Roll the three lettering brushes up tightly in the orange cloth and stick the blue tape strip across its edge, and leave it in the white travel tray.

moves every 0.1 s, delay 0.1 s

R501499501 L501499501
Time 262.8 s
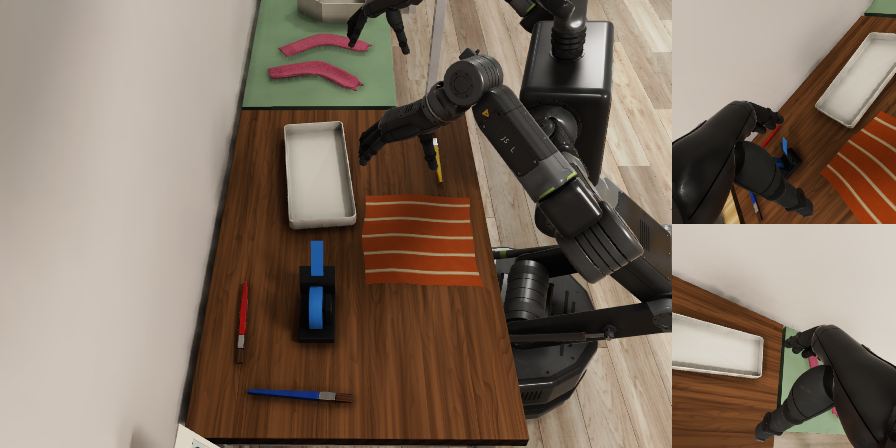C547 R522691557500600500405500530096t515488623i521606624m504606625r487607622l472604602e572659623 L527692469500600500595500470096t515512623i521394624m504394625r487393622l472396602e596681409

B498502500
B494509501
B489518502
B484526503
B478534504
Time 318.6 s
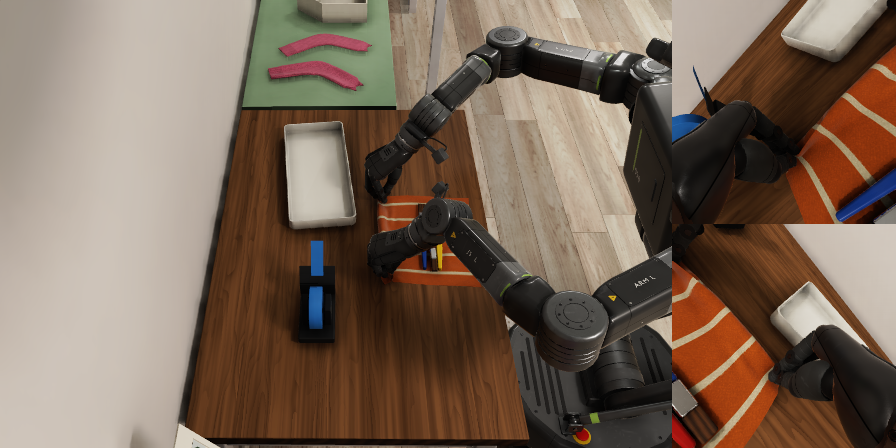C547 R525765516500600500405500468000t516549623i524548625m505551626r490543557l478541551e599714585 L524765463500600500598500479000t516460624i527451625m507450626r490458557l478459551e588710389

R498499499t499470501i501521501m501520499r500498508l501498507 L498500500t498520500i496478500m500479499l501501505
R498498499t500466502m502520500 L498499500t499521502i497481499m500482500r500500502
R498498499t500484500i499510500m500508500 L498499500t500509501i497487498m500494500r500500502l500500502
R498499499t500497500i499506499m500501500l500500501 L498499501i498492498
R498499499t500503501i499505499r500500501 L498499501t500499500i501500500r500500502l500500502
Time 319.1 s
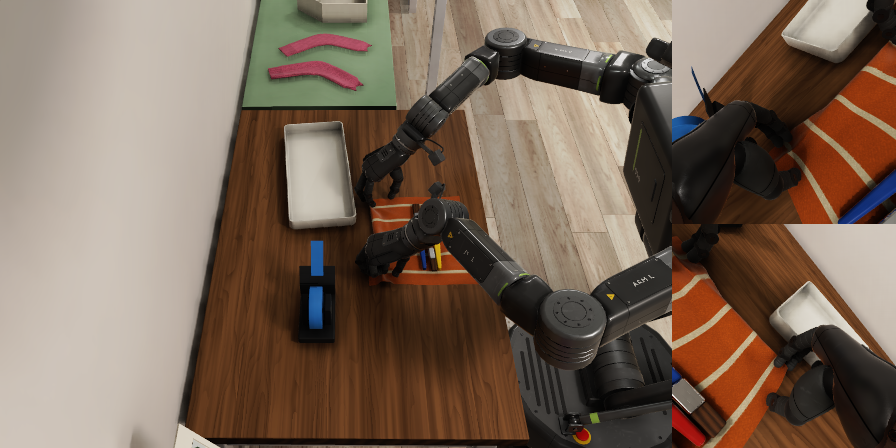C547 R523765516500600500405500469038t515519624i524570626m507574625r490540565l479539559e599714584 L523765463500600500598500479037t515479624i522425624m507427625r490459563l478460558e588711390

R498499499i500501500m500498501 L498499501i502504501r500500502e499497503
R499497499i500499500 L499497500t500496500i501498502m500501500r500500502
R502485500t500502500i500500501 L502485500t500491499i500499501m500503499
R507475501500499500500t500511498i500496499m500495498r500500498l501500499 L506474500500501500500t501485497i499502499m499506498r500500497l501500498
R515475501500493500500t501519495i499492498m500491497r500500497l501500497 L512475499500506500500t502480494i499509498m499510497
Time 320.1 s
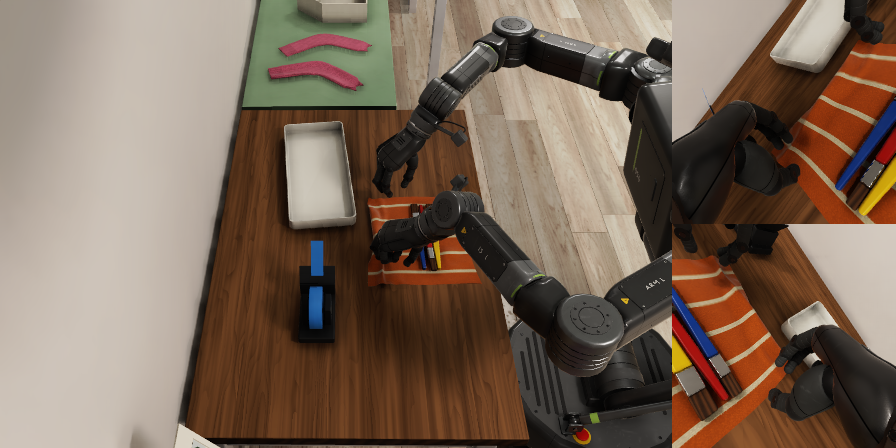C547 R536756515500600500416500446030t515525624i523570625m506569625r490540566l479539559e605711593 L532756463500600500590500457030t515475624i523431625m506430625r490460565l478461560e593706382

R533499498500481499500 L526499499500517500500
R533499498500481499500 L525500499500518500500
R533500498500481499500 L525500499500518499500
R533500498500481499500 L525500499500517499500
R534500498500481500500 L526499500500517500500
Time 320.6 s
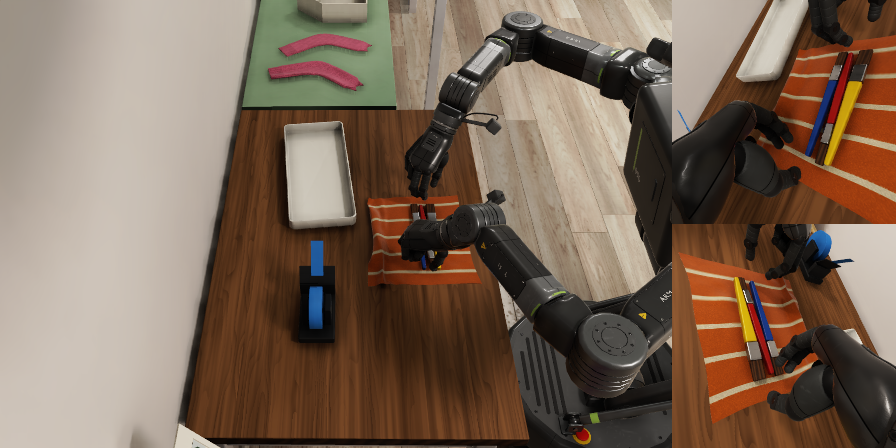C547 R554757514500600501440500420031t515524625i523570625m506570625r490540566l479539559e612712599 L545757463500600500572500431031t515476625i524431625m506430625r490460566l478461560e598707374

R534500499500481500500e511499510 L526499499500517500500
R533499499500481499500 L526499499500517499500
R531499498500482499500 L525500499501517499500e508499492
R519500499500489499500 L525500500501518500500
L525499499500518500500
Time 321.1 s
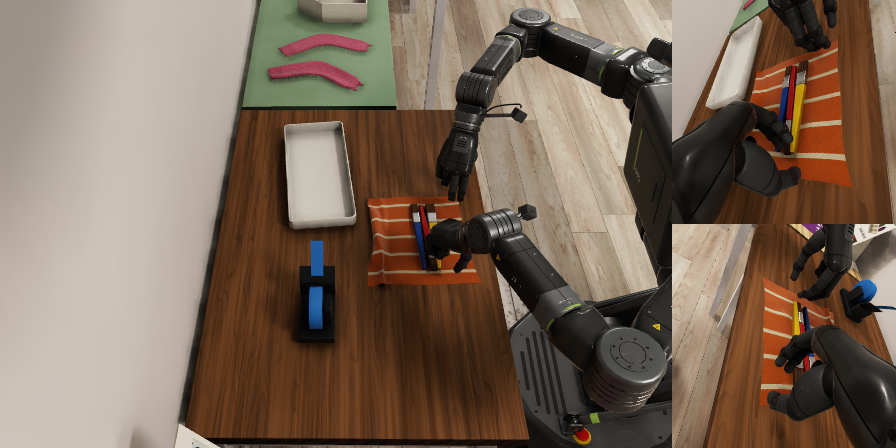C547 R571757513500600501470500405031t515524625i523570625m506570625r490540566l479539559e616712603 L559757462500600500546500411031t515476625i524431625m506430625r490460566l478461560e603707369

R501500500 L525500499500517500500
R501499500500500500500 L524500499500516500500
L515499500500510499500
L506499500
hold
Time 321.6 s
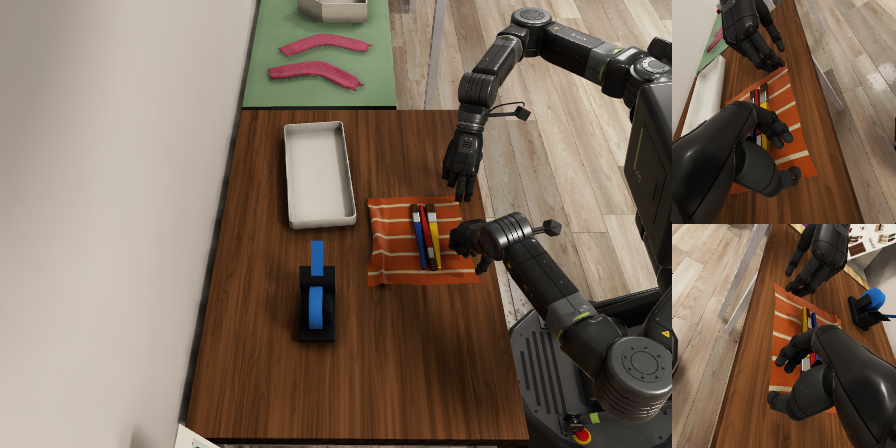C547 R571757513500600501471501404031t515524625i523570625m506570625r490540566l479539559e616712603 L569757462500600501523501403031t515476625i524431625m506430625r490460566l478461560e605708368

L501499500500500500500
R499501499500499500500 L501501500500499500500
R493509500499495500500 L501510502499495500500
R487518500499492500500 L501520503499492501500
R489520501 L502520503500494501500
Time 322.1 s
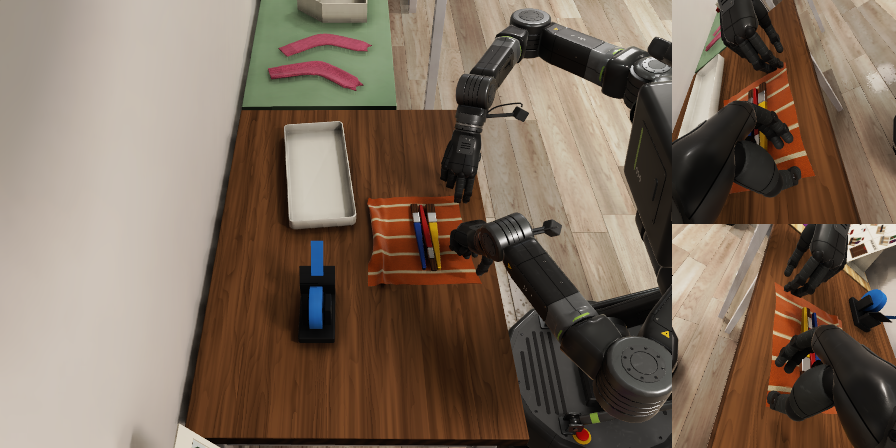C547 R569760513500600500476500403031t515524625i523570625m506570625r490540566l479539559e615715601 L569760463500600500527500404031t515476625i524431625m506430625r490460566l478461560e605710368

R496516500500498500500t500504500i500497500m500497500 L502514501t500496500i500503500m500503500
R500508499t500507500i500495500m500495500 L501506501t500494500i500505500m500505500
R501502497m500495500 L500501503t500494500m500505500
R501501497t500506500i500495500m500495500 L500501503t500494500i500505500m500505500
R500501497t500505500i500495500m500495500 L499501503t500495500i500505500m500505500
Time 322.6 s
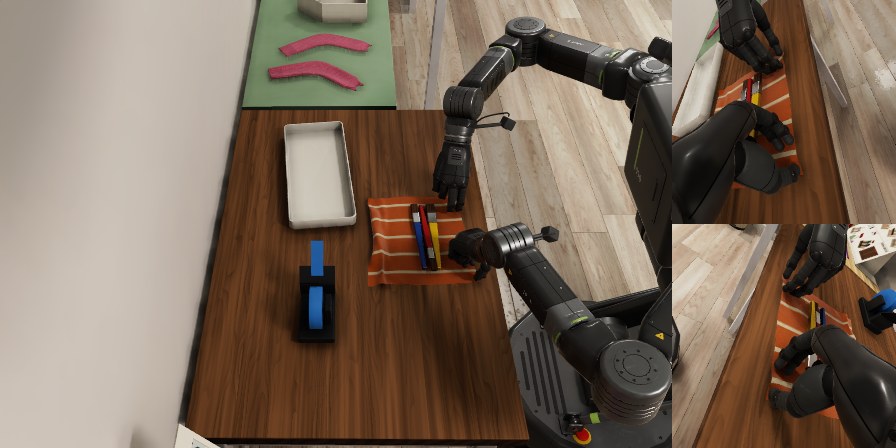C547 R567765513500600500479500402021t515529625i523565625m506565625r490540566l479539559e614717600 L569765464499600500531500405021t515471625i524435625m506435625r490460566l478461560e604712369

R500501497t500506500i500495500m500495500 L499501503t500494500i500505500m500505500
R500501497t501506500i500495500m500495500 L499501504t500493500i500505500m500505500
R500501497t501507500i500495500m500495500 L500501503t500493499i500505500m500505500
R500501496t501507499i500495500m500495500 L500501503t500492499i500505500m500505500
R500501496t500507499i500494500m500495500 L500501504t500492499i500506500m500506500
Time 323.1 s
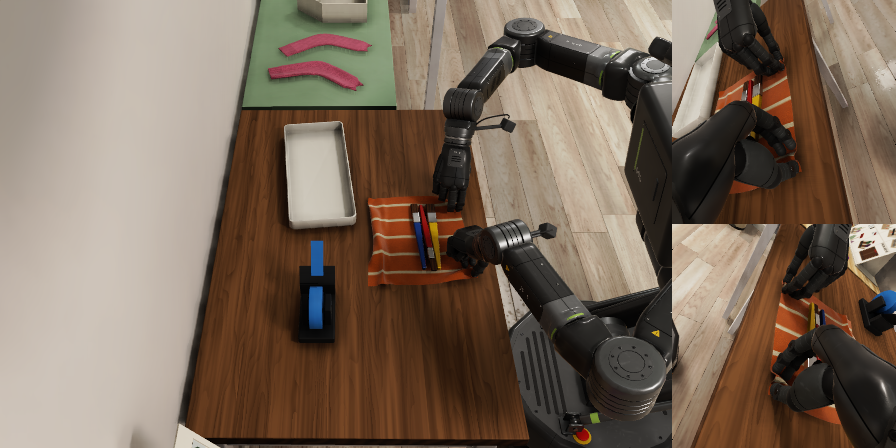C547 R566765511500600500479500402007t515536625i524558626m506557625r490540566l479539559e612717599 L569765465500600500531500405009t515466625i524442626m506442626r490460566l478461560e603712370

R500501497t500507500i500494500m500495500 L500501503i500506500m500506500
Rt500505500i500495500m500495500 L500501502t500494500i500506500m500506500
R500500500500501500500t500507499i500494499m500494499 L499500501500500499500t500492500i500507499m500506500e498497501
R495496501500503496500t500502499i500493498m500493499 L495496499500497496500t501493499m500505499
R490492502501506492500t502519492i497490496m499491495r500500499l500500499 L489492497500494493500m500503499
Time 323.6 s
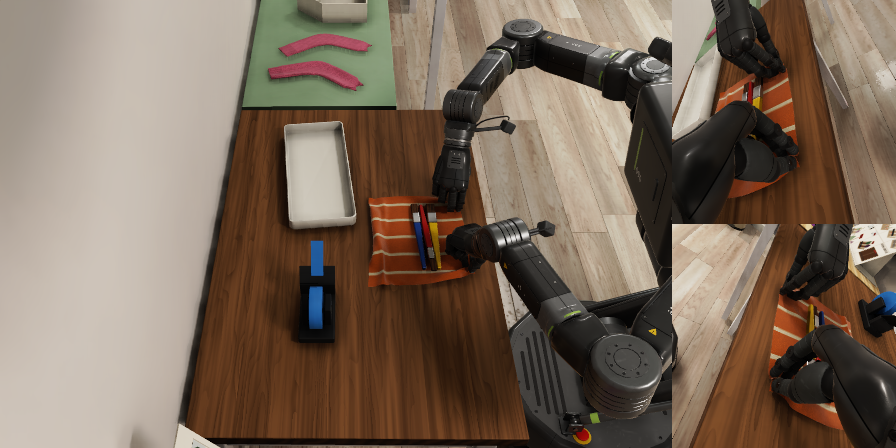C547 R566765510501600500478500402000t515540626i524552626m507553626r490540566l479539559e611717598 L568765467501600500531500405000t514461626i525450626m507449627r490460566l478461560e602711371

R487488502501507491500t504537482i494483492m498483489r500500497l501500497 L486488497500493491500t502478491i496510496m498511494r500500499l500500499
R488487501501506492500t507549470i492478488m497478484 L487487497500494491500t505463481i493517492m497518489r500500497l501500497
R493491501501504495500t507548471r500500497 L493491498500496495500t507453470i491522488m497524483
Ri493482490r500500497l501500497 Lt508455471i492522488r500500497
Rt508544472 Li492520489m497524484r500500497l501500498
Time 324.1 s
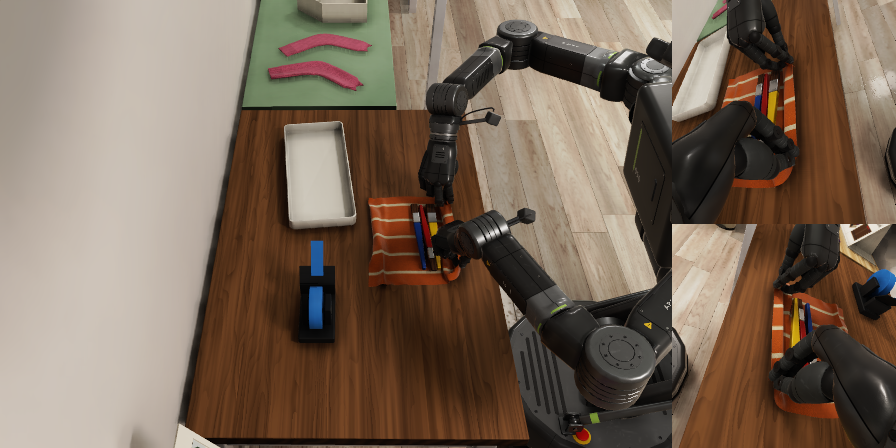C547 R560761511514599501469505405000t513544624i524548625m506553626r490540563l479539557e607715595 L563761465514599501540495408000t515454623i523457623m506449627r490460563l479461557e600709373

Ri493481489r500500497 L501499500500500500500t506461474i494516491l501500498
Ri493480489r500500497l500500498 Lr500500497l500500498
Li493518490r500499497l500500498
Rr500501498l500501498 Ll500500498
R501499500500501499500r500501498 Lr500499497l500499498
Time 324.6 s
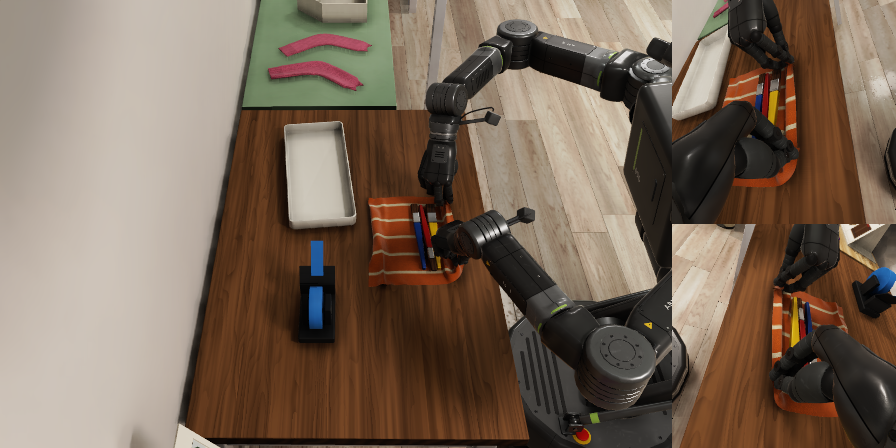C547 R561761511514599501469505405000t513544624i524549625m506553626r490540559l479539553e607715595 L563761465514599501540495409000t515451622i523455624m506448627r490459559l479460554e600709373

R498497501501506496500 L496497500499495495500l500499498
R494494501503511491500r499501499l500501499 L491495499497489490500r500499498
R491493501505514489500e489489489 L488493499496486488500l500499499
R491494501505514488500r500501499e489488488 L488494498496485488500r500499499l500499499
R492494501505514488500r500501499l500501499 L489495498496485488500r500499499
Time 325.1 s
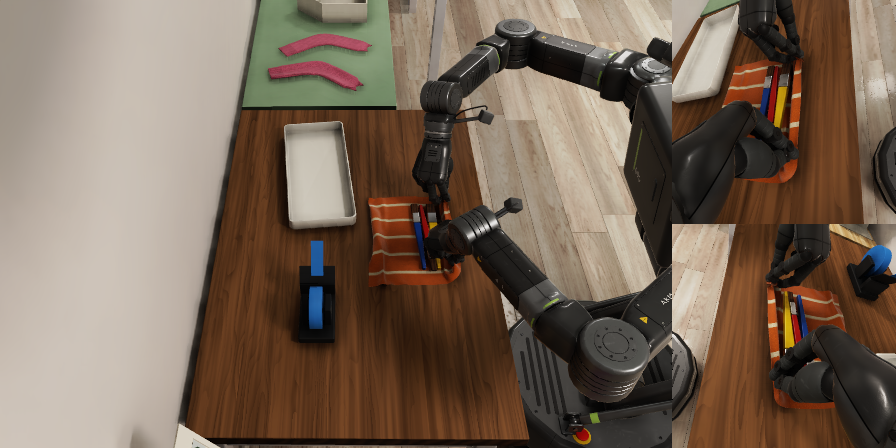C547 R558759511527596502455514412000t513544624i524549625m506554627r490541557l479541551e604711591 L559759465527596500552485416000t515450622i523455624m506448627r490458556l478459552e596707377

R492495501506515489500 L489496498496486488500
R491497501507515489500r500502499 L490497499494486489500t506464476
R490499501508515490500 L490498499493486489500
R491499500508514490500 L490499499492485490500
R491499500508514491500 L491499499493485490500
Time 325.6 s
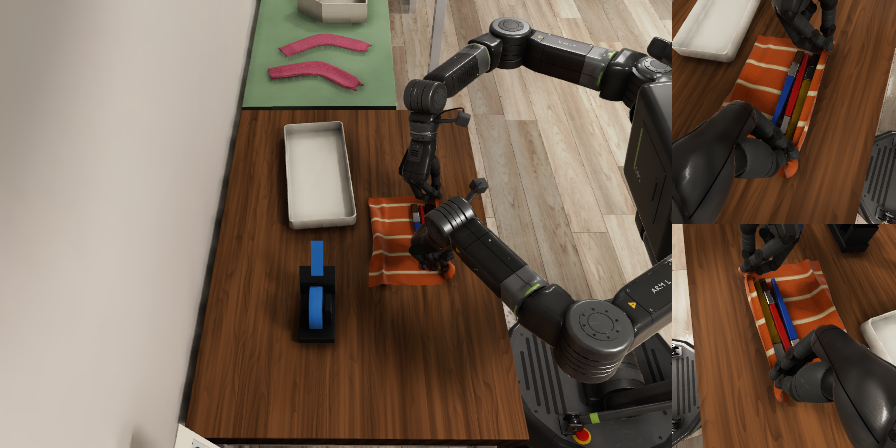C547 R554757511547588503439535429000t513545624i524549625m506554627r490543556l478542551e598708584 L554757464547588501567465435000t515450622i523455624m506448627r490458556l478459551e592705384

R492500500508515492500 L492500498493485491500e492492513
R492500501507516493500 L492501498494484492500e495493509
R494501502505517495500 L493500498496483495500e497495506
R495500502503518497500 L494500498497482497500
R497501502503519499500 L495501497497482498500
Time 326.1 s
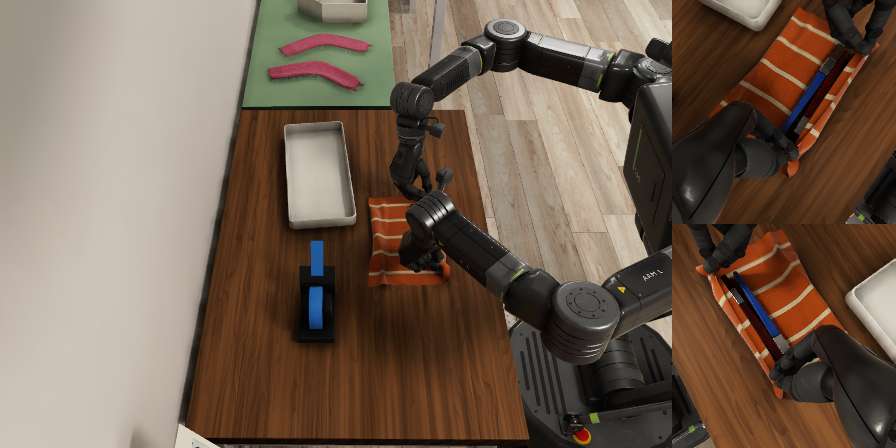C547 R549758511559581496427551454000t513546624i524549625m506555627r490543556l478542551e596705580 L550758464558581509577449461000t515450622i524455624m506448628r490458556l478459551e590701388

R496502502503519499500 L495502497497481499500m497526482
R495501502503519499500e501494502 L495501497497481499500
R495501502503519498500e500493500 L495501498497481498500
R496501502503519498500t508539474i496487492 L495501498497481498500
R497501502503519499500 L495501498497481498500
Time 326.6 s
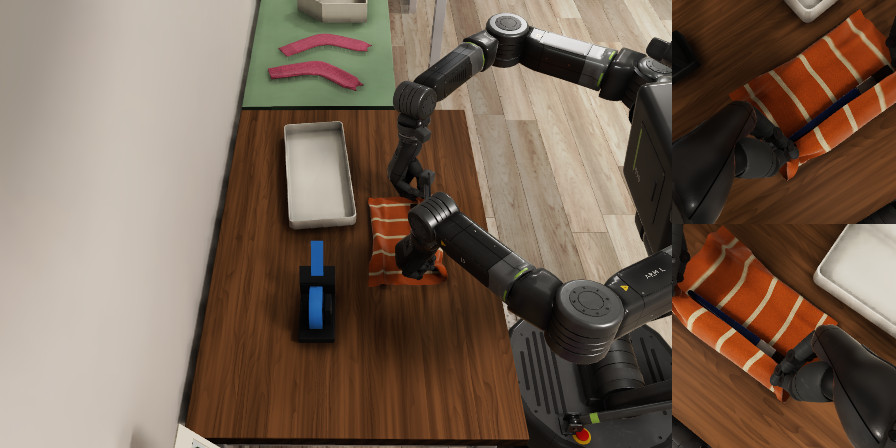C547 R547759511557580480418555485000t513548623i522542622m506556628r490543556l478542551e596703581 L546759463555580525583445492000t515449622i524455624m506447628r490458556l478459551e590700387

R497502502503519499500 L495502498497481498500
R496502502503517499500 L495502498497482499500e499493503
R496504501501511503500 L495504498498489504500e501495499
R496506501500504508500 L495505498499496508500
R498504501500501507500 L498504498500500507500
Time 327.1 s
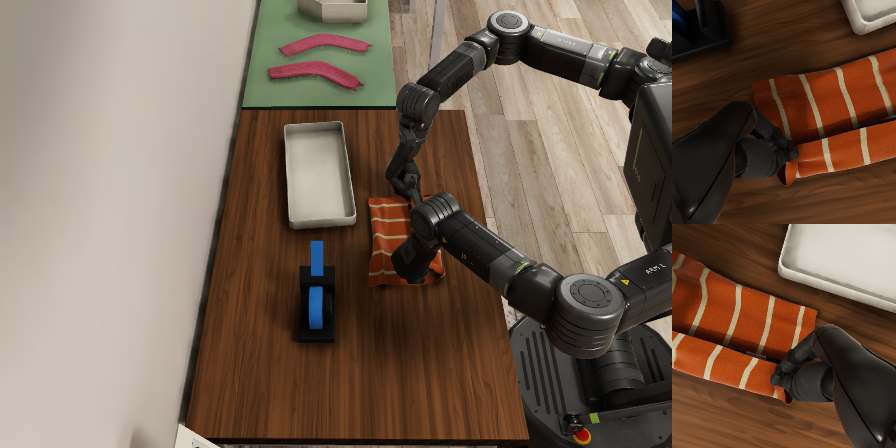C547 R544761512548581468416554510000t513549623i522543622m506557628r490543556l478542551e597702582 L543761463545582536583447518000t515449622i524455624m506447628r490458556l478459551e590698387

R499501501 L500501499
hold
hold
Rm498474484 Lr499499500
Rt507528483i498494496m499479487r499499502l500499501 Lt504475485i495511494m498519487r500500501l500500501
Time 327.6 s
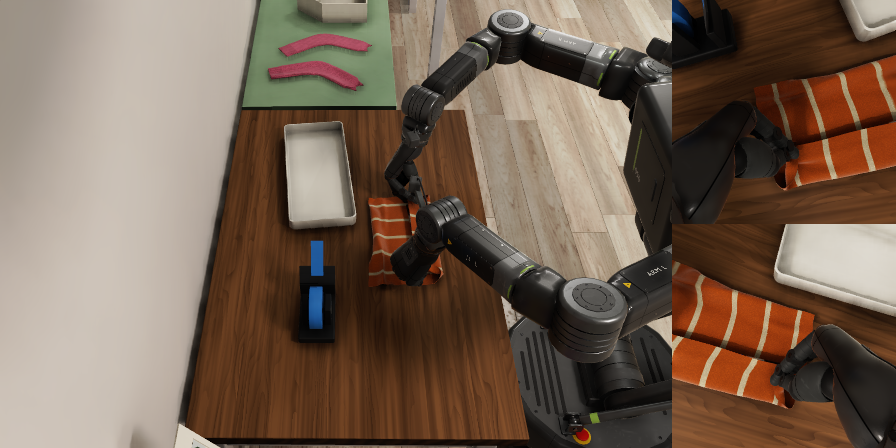C547 R543762512544583467414550510000t513549623i521543622m506557628r490543556l478542551e598703583 L542762463541584536585450518000t515449622i524455624m506447628r490458556l478459551e591698386

Rt504503496i502509501m500495495r499499504l501498505 L501499499499500500500t501499497i499497499m500502494r500501503l501502505
Rt502482501i503520503m500508498r500497507 Lt499520502i500481502m500488498r500501506
Rt503477502i502518503m501509498r500498508l501499507 Lt499525503i500482502m500487498r500501505l501502507
Rt503474504i503517504m501508499 Lt499530505i501485502m500488499
Rt502486502i500510501m500506499l500500504 Lt500517502i500492500m500494499r500500502
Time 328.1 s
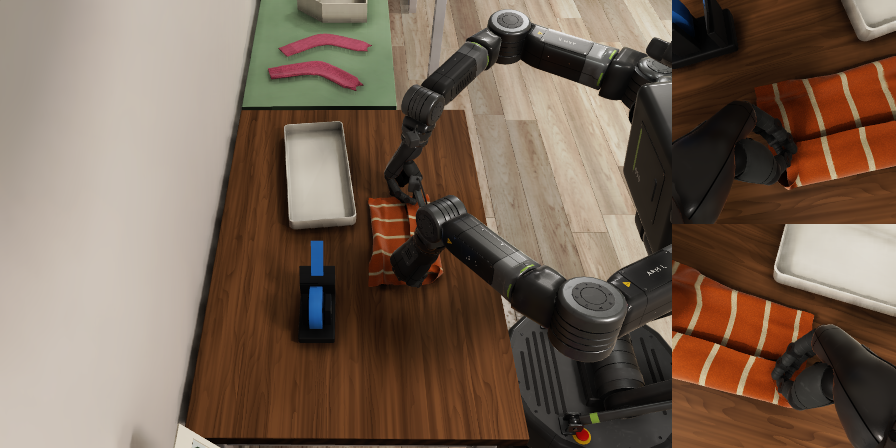C547 R543762512544584468414550510013t515533623i523559625m506564625r490540564l479539557e598703583 L542762463541584536585451519014t515466623i524439626m506436625r490459562l479461557e591698386

Rt500497500m500504499 Lt500504501m500499500r500500502
Rt500502500m500502500r500500501 Lt500497500i499498500m500502500
Rm500499501 Lr500500502
Ri500502501m500498501 L501499501m500501500
Rm500497501
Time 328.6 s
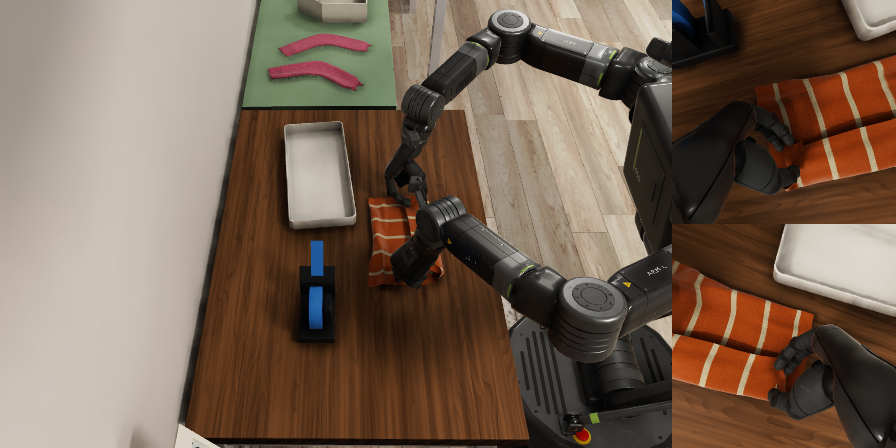C547 R543762512544584468414550510024t515527624i523565625m506568625r490540566l479539560e598703583 L542762463541584535585450518024t515473625i524434626m506434625r490459565l479461559e590698386

R501499499i501503501 Lr500501501
Rm500498500
R501498500 Lr500501501
R497492503 L497492497
R492484506500500501500i500503501m500501500 L493484493t500502500i500498500m500498500
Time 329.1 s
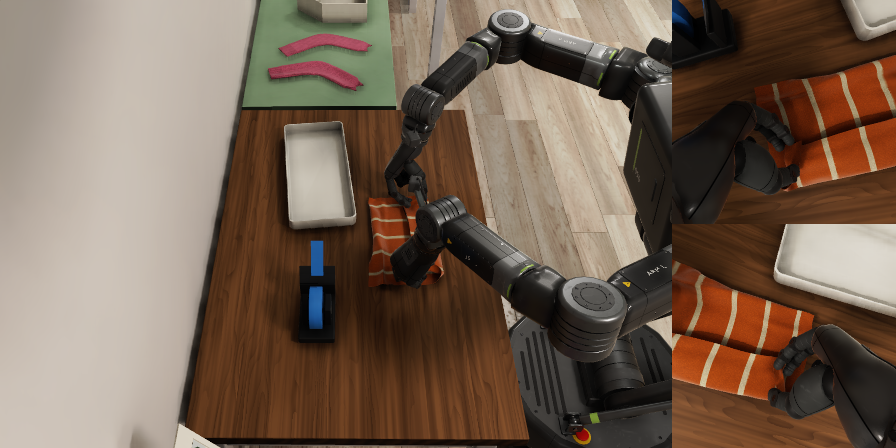C547 R542761512545584468414550510024t515527624i524567626m506565626r490540566l479539560e598702583 L541761462541584535585450518024t515473625i524434626m506434625r490460566l479461559e590698386

R490483506501498504500i500501500 L489482493499503503500
R491488504503497508500i500499500 L488487496497506506500
R491493502505496513500e502492502 L488494499495508509500
R492497500505495517500i500498500e503491503 L488498501494510512500
R492498498505494518500e503496504 L488499502494511513500
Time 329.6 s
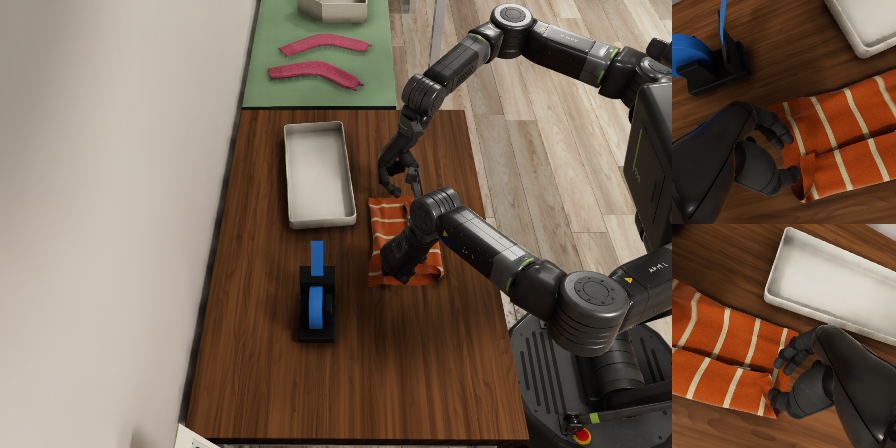C547 R536756514530592475406533507024t515527624i524567626m506566626r490540566l479539560e599698584 L534757460534590526592462511028t514475625i524432626m506432625r490460566l479461559e590695388

R493499498506494518500e502498503 L488499502494511513500
R493500498506495517500 L488501502493511512500
R492499498505495518500 L487500502493511513500
R492500498505494518500 L487500502494511513500
R492501499506494518500 L488501502494511513500e498497505
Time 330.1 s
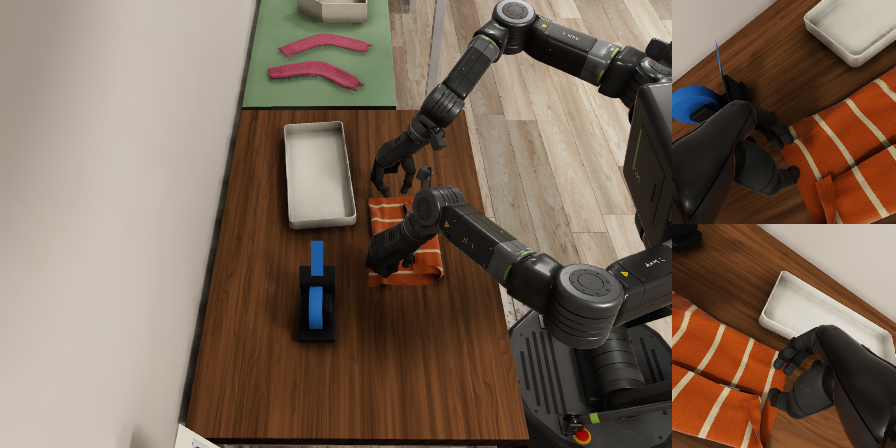C547 R530757514501599487400501498024t515527624i524566626m506566626r490540566l479539560e600698586 L526757461516598509599485494028t515475625i524432626m506432625r490460566l479461559e589695390

R492501498506495518500 L488501502494511512500
R492501498506495518500 L489500502494511512500
R492502499506494518500 L493501501496507508500
R492501499505494518500
R494503499505495516500
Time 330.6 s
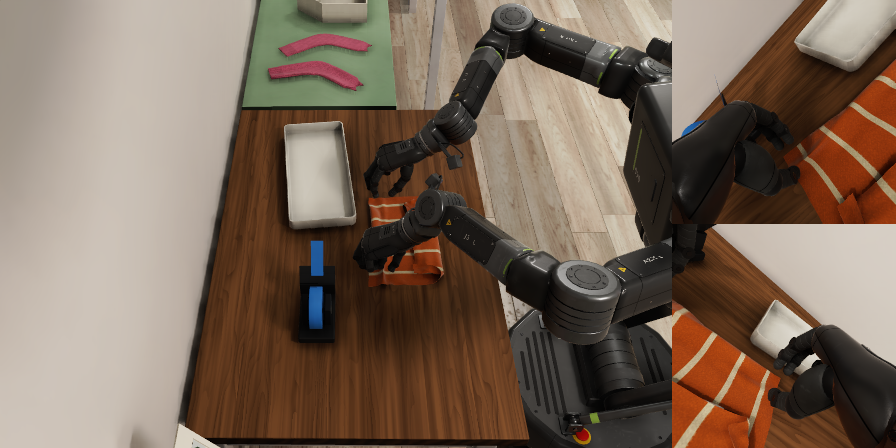C547 R524758513470595496406469486024t515527624i524566626m506566626r490540566l479539560e601703587 L521758461500600499598499480028t515475625i524432626m506432625r490460566l479461559e588694391

R495504500504496514500e500511500
R496506499503497509500
R498509500501499503500
R499510500
R500510500
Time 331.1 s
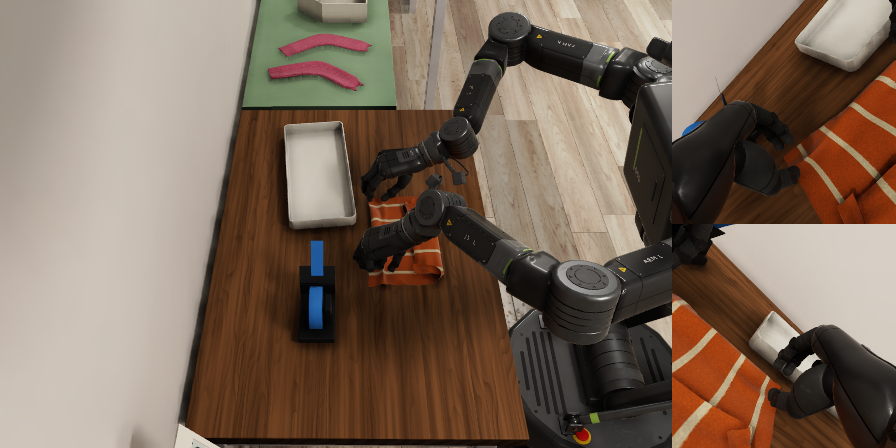C547 R522762513458591498411458481024t515527624i524566626m506566626r490540566l479539560e600708587 L521758461501600500598499480028t515475625i524432626m506432625r490460566l479461559e588694391

R504506500
R509501500
R512500501
R513500501
R512500501
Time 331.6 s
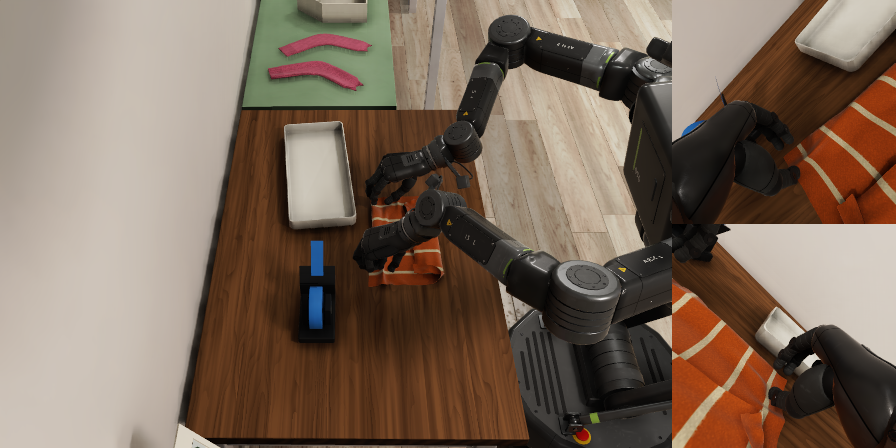C547 R526764513458591498411458481022t515529624i524566626m506566626r490540566l479539560e602709589 L521758461501600500598499480028t515475625i524432626m506432625r490460566l479461559e589694391

R511498500t499496501i500502500m500501500
R506492499500500499500t499495501m500502500
R499485497501499497500e497485497
R494485496501498491500t500498500e494477493
R493490497502497485500t500500499e493475490
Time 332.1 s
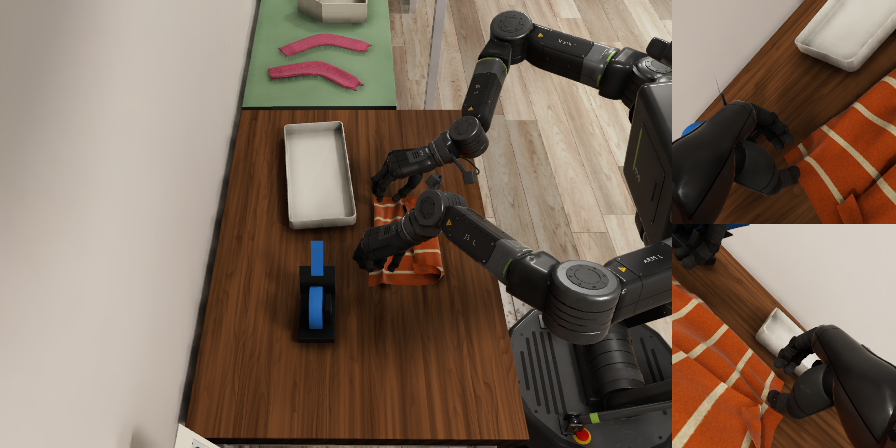C547 R527760513463593498409464480028t515525625i524568626m506568626r490540566l479539560e601704588 L521758461501600500598499480028t515475625i524432626m506432625r490460566l479461559e588694391

R493494498502496482500e493476488
R493495498502495482500t500501500e492478485
R493495497502495482500
R493495497501496482500
R496496498500498488500
